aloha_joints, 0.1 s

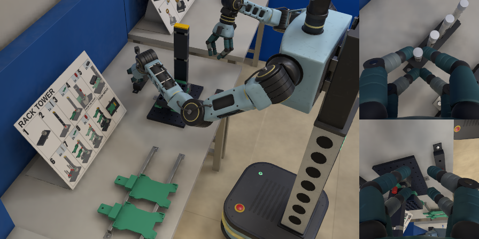R joints 44 36 -39 118 -107 101 66, 422 -88 155, 3 37 -93, -100 8 0, 22, tips 19 -19 131, 19 19 131, -19 20 131, -19 -20 131. L joints 48 21 -37 70 48 -65 78, 674 128 76, 50 -36 -79, -59 -81 0, 8, tips 18 10 131, 19 -14 131, -19 -5 131, -19 6 130. Torso joints 620. Base. Camera -171 1162 1117, 38 -61 -70, -85 -53 0
[0.831, 0.359, -0.639, 1.224, 0.837, -1.126, 1.355, 0.07, 0.018, 0.010, 0.131, 0.019, -0.014, 0.131, -0.019, -0.005, 0.131, -0.019, 0.006, 0.130, 0.766, 0.630, -0.684, 2.056, -1.866, 1.757, 1.147, 0.20, 0.019, -0.019, 0.131, 0.019, 0.019, 0.131, -0.019, 0.020, 0.131, -0.019, -0.020, 0.131, 0.620, 0.000, 0.000, 0.000]

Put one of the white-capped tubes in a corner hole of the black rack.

[0.840, 0.388, -0.625, 1.313, 0.843, -1.199, 1.397, 0.00, 0.018, 0.002, 0.128, 0.019, 0.000, 0.125, -0.019, 0.007, 0.125, -0.019, -0.005, 0.125, 0.766, 0.630, -0.684, 2.057, -1.866, 1.757, 1.148, 0.20, 0.019, -0.019, 0.131, 0.019, 0.019, 0.130, -0.019, 0.020, 0.131, -0.019, -0.020, 0.131, 0.620, 0.000, 0.000, 0.000]
